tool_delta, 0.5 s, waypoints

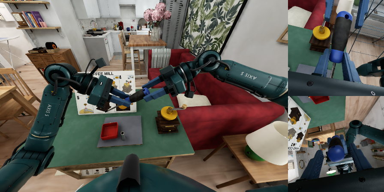R 10 215 276, -87 49 -9, 10 0 -100, 56. L -65 249 270, 82 57 8, 10 0 -100, 26. Base. Head -6 40. Camera 1408, 0 64 77, 100 0 0

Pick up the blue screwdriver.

R501501541500500500500 L500500500500500500474 B500500500 E499500
